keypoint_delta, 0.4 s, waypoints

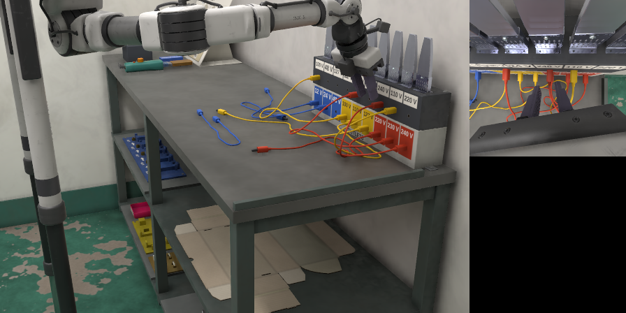R 310 339 1286, 36 90 25, 57 0 -82, 28. Base. Camera 489, 0 36 93, 100 1 0

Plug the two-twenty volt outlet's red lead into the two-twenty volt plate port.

R470490475435502513470501557
